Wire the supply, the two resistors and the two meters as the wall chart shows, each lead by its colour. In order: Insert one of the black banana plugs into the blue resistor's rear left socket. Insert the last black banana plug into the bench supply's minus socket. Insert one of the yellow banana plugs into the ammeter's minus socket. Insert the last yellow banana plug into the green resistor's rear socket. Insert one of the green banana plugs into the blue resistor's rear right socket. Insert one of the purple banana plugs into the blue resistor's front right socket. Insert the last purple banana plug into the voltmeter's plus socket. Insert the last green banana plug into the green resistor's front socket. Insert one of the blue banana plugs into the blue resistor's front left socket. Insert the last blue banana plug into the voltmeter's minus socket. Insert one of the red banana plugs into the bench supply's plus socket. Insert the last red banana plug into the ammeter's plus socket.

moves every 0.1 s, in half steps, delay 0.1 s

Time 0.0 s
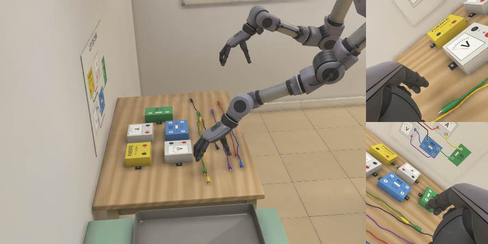C525 R549660741500600500400500496096t515488623i526605624m505606625r484606622l460602603e649640746 L515708623500600500600500504096t515512623i526395624m505394625r484394622l460398603e613629619

hold
Rm500498500
Rm500481499r501490501l500498501
Rm500456485r504458494l505476507
Rm500446462r505437467l511447495
Ri500499500m500461457r503451447l512441467
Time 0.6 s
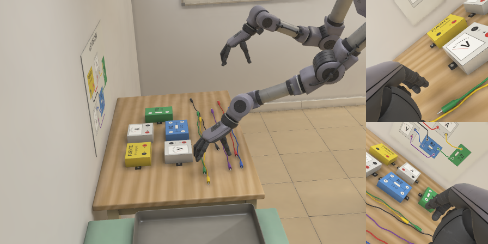C525 R549660741500600500400500496091t515488623i526605624m505582622r486588622l462595607e649640746 L515708623500600500600500504096t515512623i526395624m505394625r484394622l460398603e613629619

Rm500484470r501480455l507464454
Rm500496488r500498478l501491467
Ri500501500m500499494r500500493l499502486
Rm500500496l500501494
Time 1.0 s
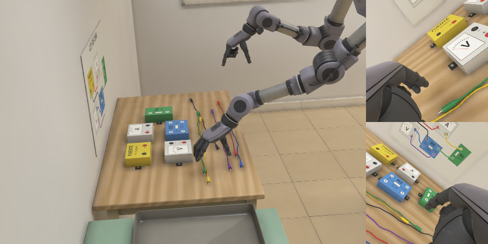C525 R549660741500600500400500496071t515488623i526604625m505544579r489540568l473537566e649640746 L515708623500600500600500504096t515512623i526395624m505394625r484394622l460398603e613629619

Rm500500497 Lm500502500
Lm500519499r501511501l500502501
Lm500544485r504542494l505524507
Lm500554462r505562467l511553495
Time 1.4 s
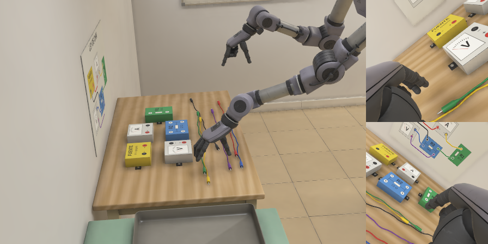C525 R549660741500600500400500496072t515488623i526605625m505544575r489540566l473538560e649640746 L515708623500600500600500504096t515512623i526395624m505400625r484397622l460399604e613629619

Li500501500m500539457r503549448l512559467
Lm500516470r501520459l507536454
Lr500503481l501509467
Li500499500m500501494r500501493l499498486
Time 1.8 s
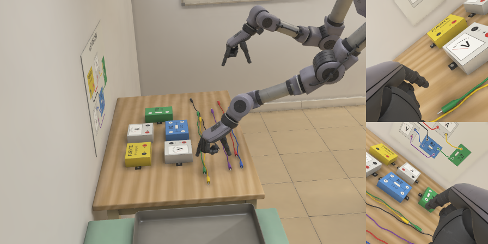C525 R549660741500600500400500496072t515488623i526605625m505544575r489540566l473538560e649640746 L515708623500600500600500504071t515512623i526396625m505456581r489460575l474464576e613629619

Li500501501m500500496r500500495l500499494
R504488495501504504500t500503501i500496501 L491496492t500497501i499508501m500500497
R507470487503508510500t500507501i499493501 L479488476t500493501i499512501
R512448476503514518500t500510501i499491501 L465476454t500490501i499512500r500500499
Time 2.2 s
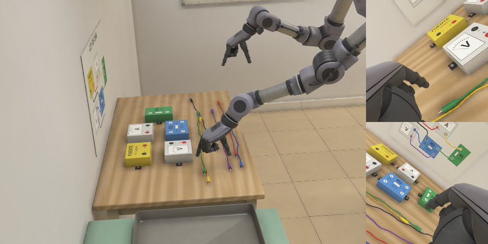C525 R549659741499600501400499497070t515488623i526604625m505544575r489540566l473538560e649640746 L514708623500600500600500504069t515512623i526399626m505456575r489460567l473462560e612629618

R516432468506518524500t500511500i499491500 L456464433t500489500i499510495
R514434469507516522500t500510498i499490497 L472452428498500501500t500490498i499510491
R510450474505512516500t500510493i499490493 L504446434496502501500t500490493i499509487
R508464484503508510500t500510489i499490489 L534446446496504501500t500490489i499509489
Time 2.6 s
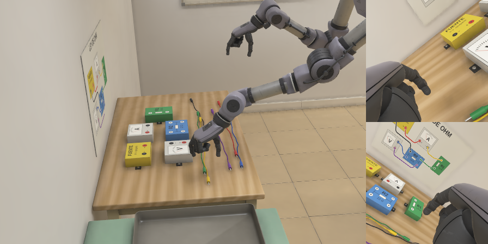C525 R551646735484599505402484508050t515502624i524590625m505544575r489540566l473538560e652644736 L507701610499600500600501504047t515498624i524415621m505456574r489460566l473462560e607626612

R507480492502506506500t500510486i499491487 L550440444494504502500t500490486i499509493
R502492496t500510491i499491491 L562430437492504503500t500490491i499510498
Rt500510496i499491496 L574426435490504503500t500490495i499510499
Rt500510499i499490499 L576424434487506503500t500490499i499505500
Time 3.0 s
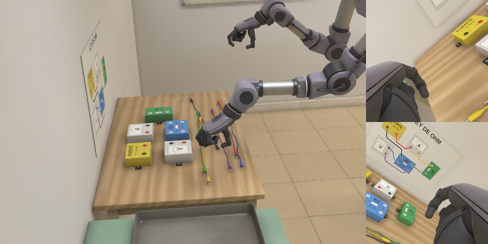C525 R552641733479598507403478512029t515516610i524576611m505544575r489540566l473538560e651646729 L516688598497600495600503501027t515484610i523428610m505456574r489460566l473462560e622637609

Rt500505500i499495500 L574424435485506504500t500495500i500504500
Ri499495500 L574424435485506504500t500498500
R500500500i500496500 L574424435484508505500t500499500i500502500
Rt500501500 L573424434481508505500t500498500
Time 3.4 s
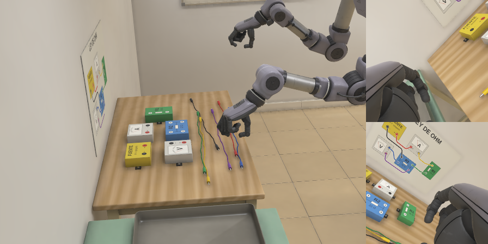C525 R552641733479598507403479512016t515524609i523568610m505544575r489540566l473538560e651646729 L532671584493599486600506496015t515476609i523435610m505456574r489460566l473462560e636644605

Rt500503499 L574426435481510505500t500496500
Rt500504499 L574424435479510506500t500497498i499504498m500500499l500500499
Rt501503498i500496498m500500499r500500499l500500499 L570426436479510506500t500500499i500501500m500501500
Rt500499500i500500499m500500499r500501500 L565430440479510506500t500500499m500501500
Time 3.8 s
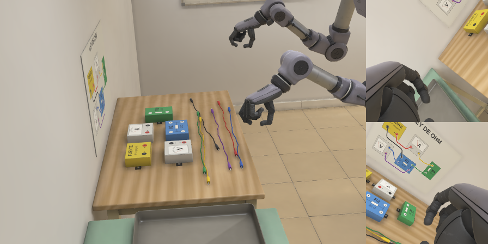C525 R552641733479598507403479512012t515527608i522564610m505544575r489540566l473538560e651646729 L548655570487595473599510488011t516472608i522436609m505456574r489460566l473462560e647647594

Rt500499500m500499500 L557442449481508505500t500499501i500498501m500500501
Rt499501501i500502501m500500501r500500501 L542458463487506503500m500499500l500500501
Rl500500501 L523478480494502502500
hold
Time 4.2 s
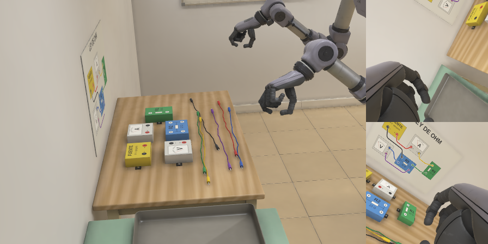C525 R552641733479598507403479512011t516527608i522564609m505543574r489540566l473538559e651646729 L560643559482591462597511480010t516472608i522436610m505457575r489460566l473462559e657647578

L500500500500500500500
hold
hold
B507500502
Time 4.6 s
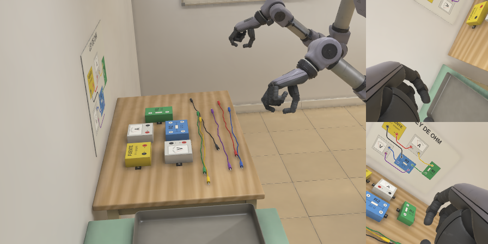C525 R552641733479598507403479512010t515529609i522564609m505544575r489540567l473538560e651646729 L561641558481590461597512480010t516471608i522436610m505456574r489460566l473462560e658646575

B521500506
B538500510
B549501513
B550501514
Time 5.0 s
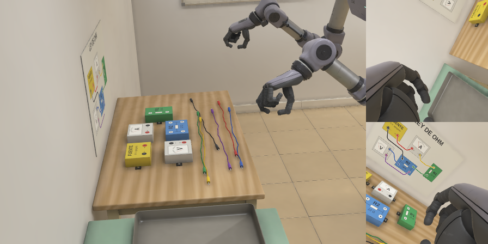C525 R543641731479598507403479510010t515529609i522564609m505544575r489540567l473538560e642646728 L554642556482590461598512481010t516471608i522436610m505456574r489460566l473462560e651646575

B545501513
B532500509
B516500504
B511499503
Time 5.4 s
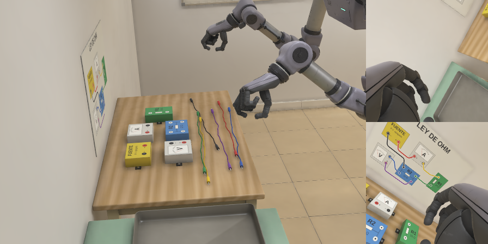C525 R521641725479598506403478507010t515529609i522564609m505544575r489540567l473538560e621646726 L538641551483590460598512485010t516471608i522436610m505456574r489460566l473462560e635646573

B521499506
B537498510
B548498513
B549498514
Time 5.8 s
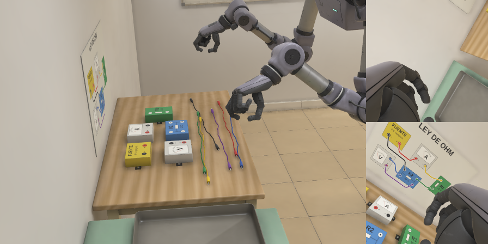C525 R511641723479598506402479505010t515529609i522564609m505544575r489540567l473538560e610646725 L532642549484590460598512486010t516471608i522436610m505456574r489460566l473462560e627646572

B541498512
B528499508
hold
hold
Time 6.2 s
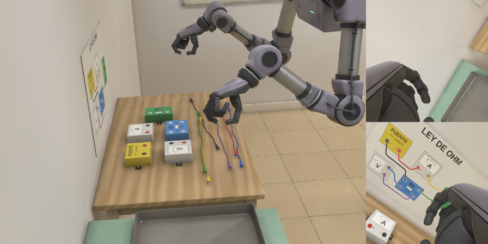C525 R490641717478598505402478502010t515529609i522564609m505544575r489540567l473538560e590646722 L517641544485590459599512490010t516471608i522436610m505456574r489460566l473462560e612646571

hold
hold
hold
hold
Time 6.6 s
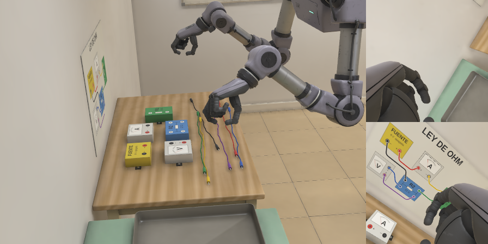C525 R491641717479598505402479502010t515529609i522564609m505544575r489540567l473538560e590646722 L517641544485590459599512490010t516471608i522436610m505456574r489460566l473462560e612646571

R500502500 L500502500
R500508500e500508500 L500508500e500508500
R500522500e500522500 L500522500e500522500
R500536500e500536500 L500536500e500536500
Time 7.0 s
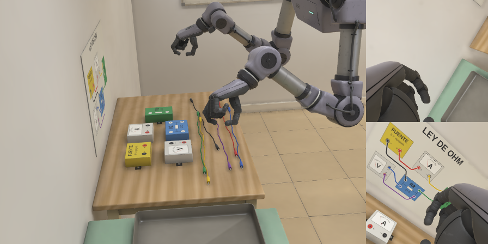C525 R491642717479598505402478502010t515529609i522564609m505544575r489540567l473538560e590647722 L517643544485590459599512490010t516471608i522436610m505456574r489460566l473462560e613647571

R500544500e502542499 L500544500e503542500
R500550500e506544498 L500550500e505544504
R500550500e506542498 L500550500e505542504
R500544500e503540500 L500544500e503540500
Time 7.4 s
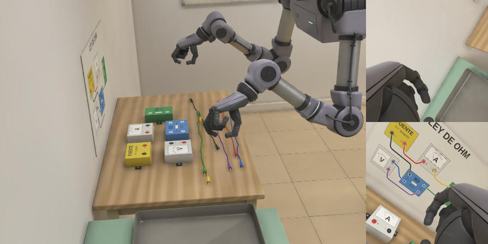C525 R491653717479598505402479502010t515529609i522564609m505544575r489540567l473538560e591655722 L517653544485590459599512490010t516471608i522436610m505456574r489460566l473462560e613655571

R500538500e498540501 L500538500e499540498
R500538500e498542501 L500538500e499542498
R500538500e498542501 L500538500e499542498
R500542500e500542500 L500542500e500542500
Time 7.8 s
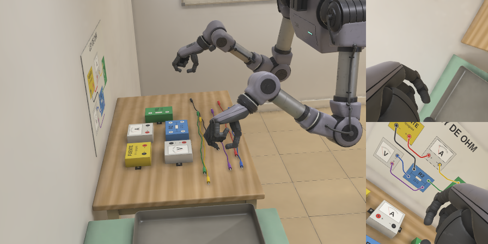C525 R491661717479598505402479502010t515529609i522564609m505544575r489540567l473538560e591664722 L517662544485590459599512490010t516471608i522436610m505456574r489460566l473462560e613664571

R500542500e500542500 L500542500e500542500
R500542500e500542500 L500542500e500542500
R500540500e500542500 L500540500e500542500
R500538500e498540501 L500538500e499540498
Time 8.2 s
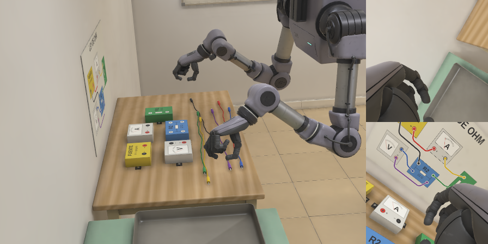C525 R491670717479598505402479502010t515529609i522564609m505544575r489540567l473538560e591673722 L517671544485590459599512490010t516471608i522436610m505456574r489460566l473462560e613673571

R500536500e496540501 L500536500e496540498
R500526500e491538502 L500526500e492538496
R500514500e493524500 L500514500e495524496
hold
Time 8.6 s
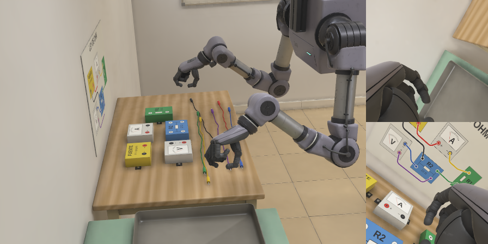C525 R491677717479598505402478502010t515529609i522564609m505544575r489540567l473538560e590682722 L517677544485590459599512490010t516471608i522436610m505456574r489460566l473462560e613682571

hold
hold
hold
R501510522503500500500
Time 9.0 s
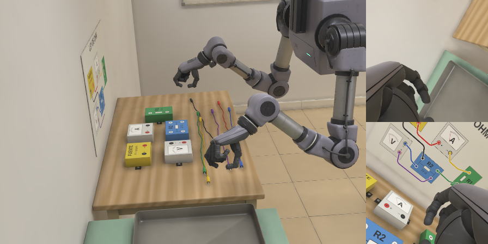C525 R491677717479598505402478502010t515529609i522564609m505544575r489540567l473538560e590683722 L517677543485590459599512490010t516471608i522436610m505456574r489460566l473462560e612683571

R504522545507502500500
R507534575513504497500
R506544594515506496500
R509550609518506497500
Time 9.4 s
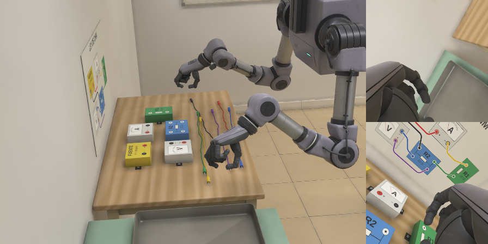C525 R492682728480597512402479502010t515529609i522564609m505544575r489540567l473538560e594679735 L517677543485590459599512490010t516471608i522436610m505456574r489460566l473462560e612683571

R509550614520506497500
R511550613522506499500
R508552612522506499500
R509552614520506497500
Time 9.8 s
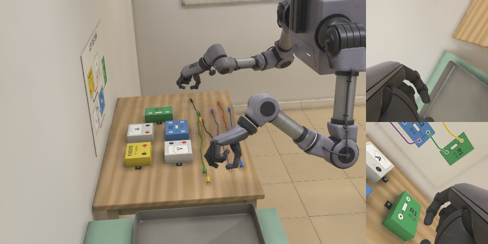C525 R494693753483595527402481504010t515529609i522564609m505544575r489540567l473538560e603663761 L517678543485590459599512490010t516471608i522436610m505456574r489460566l473462560e612683570

R510552611520506497500
R509552614522506499500
R510552611520506497500
R509550607520506497500
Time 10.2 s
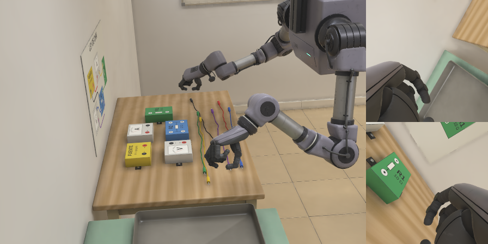C525 R495704778486590541402483505010t515529609i522564609m505544575r489540567l473538560e605652771 L517678544485590459599512490010t516471608i522436610m505456574r489460566l473462560e612683571

R507546601519506498500
R508538582514506499500
R507528558510504500500
R502514529
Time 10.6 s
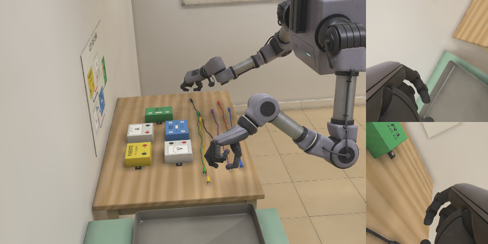C525 R497713798490585552402484507010t515529609i522564609m505544575r489540567l473538560e604652771 L517678544485590459599512490010t516471608i522436610m505456574r489460566l473462560e612683571

hold
R500500500
hold
R500502500502500499500
R500500500
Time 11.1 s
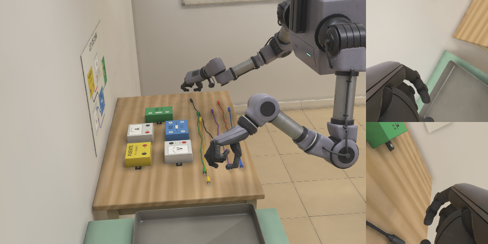C525 R497714800490584553402483507010t515529609i522564609m505544575r489540567l473538560e604653770 L517678544485590459599512490010t516471608i522436610m505456574r489460566l473462560e612683571

R500506500506500501500
R501516504512498503500
R502530506520498503500
R500538507526498505500
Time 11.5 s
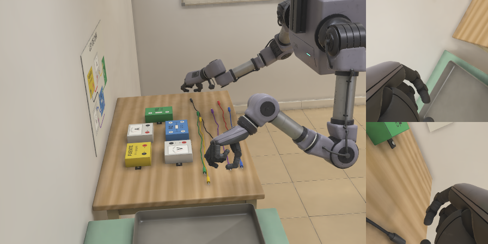C525 R497715800489581557402483506010t515529609i522564609m505544575r489540567l473538560e604656768 L517678544485590459599512490010t516471608i522436610m505456574r489460566l473462560e612683571

R499542506529496505500
R501540502529496505500
R501534502522496503500
R500526500514496502500
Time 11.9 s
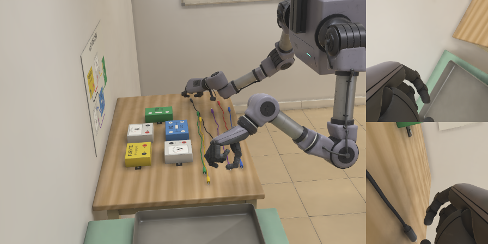C525 R497723802485568572402479500010t515529609i522564609m505544575r489540567l473538560e603665759 L517678544485590459599512490010t516471608i522436610m505456574r489460566l473462560e612683571

R500520500507498502500
R500520500503500500500
R500516500
Rt501500500
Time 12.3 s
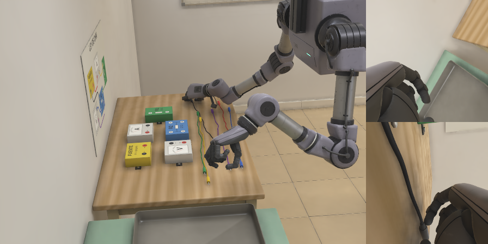C525 R497728802484563576402478497010t515529608i522564609m505544575r489540567l473538560e601668756 L517678544485590459599512490010t516471608i522436610m505456574r489460566l473462560e612683571

hold
R502504499
Rt503500501
Rt504500501
R502508499
R503510500i500500501
Rt505499501
hold
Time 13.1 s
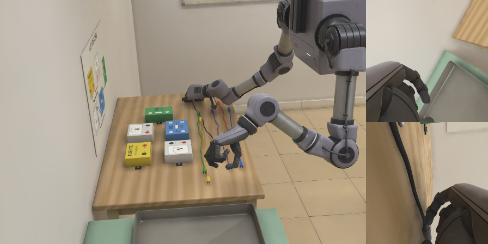C525 R497728802484562576402478497010t513529608i522564609m505544575r489540567l473538560e600668755 L517678544485590459599512490010t516471608i522436610m505456574r489460566l473462560e612683571

R503510500t506500501
Ri500501501
R503506500t507500501
R503502500
R501500502t507500502
R500504500
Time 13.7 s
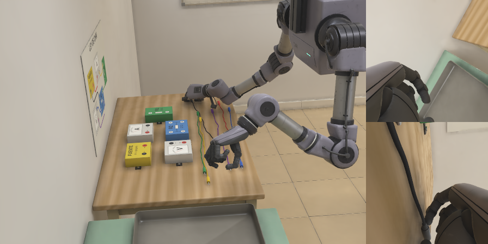C525 R497728803484563576402479497011t515528608i522564610m505544575r489540567l473538560e600668755 L517678544485590459599512490010t516471608i522436610m505456574r489460566l473462560e612683571

R500508500t501503501i499496500
Rt500505500i499494499
hold
Ri499494499
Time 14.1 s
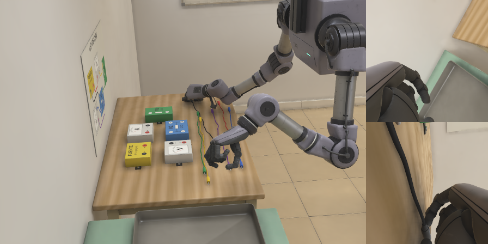C525 R497728803484563576402478497006t515531608i522561610m505544575r489540567l473538560e600668755 L517678544485590459599512490010t516471608i522436610m505456574r489460566l473462560e612683571

R504506499t501502500
Rt501502500i500495500
Rt501503500i500495500
Rt500499500
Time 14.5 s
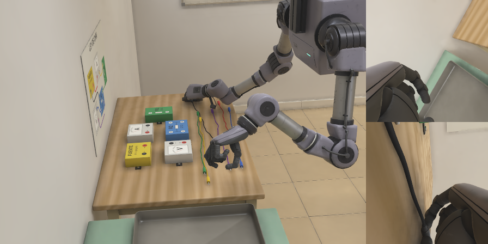C525 R496728803483563576403478497002t515534608i522557610m505544575r489540567l473538560e600668755 L517678544485590459599512490010t516471608i522436610m505456574r489460566l473462560e612683571

R507508500t500501499i500498499m500500499r500500499
R507496500500502500500t501506497i500494496m500500497r500500498l500500498
R506474498497504502500t502512494i499489493r500500497
R495450481489510506500t502513494i499488493m500500497r500500497l500500497
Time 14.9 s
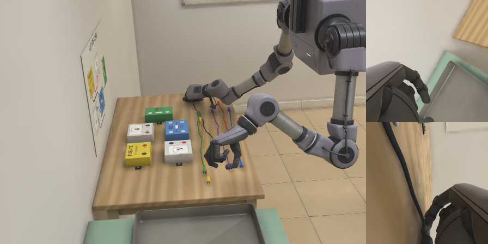C525 R497727802484563576403477498000t515535608i522556609m505544573r489540565l473538559e600668755 L517678543485590459599512490010t516471608i522436610m505456574r489460566l473462560e612683571

R479436453477520510500t502508497i500492496m500500497r500500497
R471446419466528511500t502509496i499491494m500500497r500500497l500500498
R463460392457530510500t503510496i499490493m500500497r500500497l500500498
R458470383455526507500t503512495i499488492m500500497r500500497l500500498
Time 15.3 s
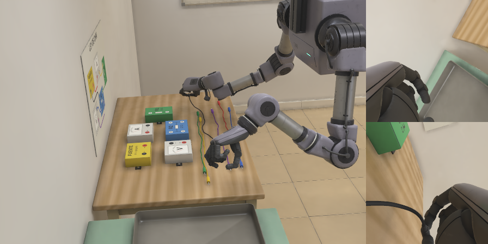C525 R493716790490576564406472518000t514535607i522556610m505544569r489540561l473538556e601669754 L517678544485590459599512490010t516471608i522436610m505456574r489460566l473462560e612683571

R457472382451522502500t504513494i499487491m500500497r500501497l500500498
R459472385450518498500t504514493i499486490m500500497r500501497l500501498
R458472386448512497500t504516492i499484489m500500497l500501498
R458472386446504496500r500501498l500501498
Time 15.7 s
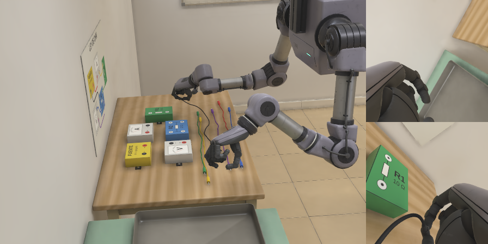C525 R485711764497594535411482541000t514536608i522556610m505544565r488541557l473538553e591676741 L517678544485590459599512490010t516471608i522436610m505456574r489460566l473462560e612683571

R460474392445498494500m500501498l500501498
R461474394445492494500
R462476398448486495500
R464478401449482496500
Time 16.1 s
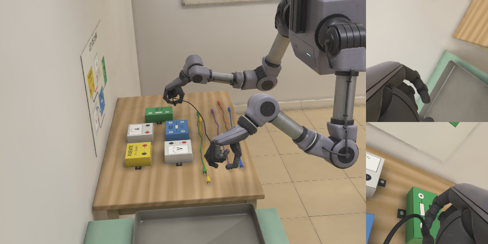C525 R476706739500600496409502542000t514536607i522556610m505545563r488542556l472539551e579678733 L517678544485590459599512490010t516471608i522436610m505456574r489460566l473462560e612683571

R464478404449478496500
R466482410452474499500
R468484409453472501500
R478498416454470503500
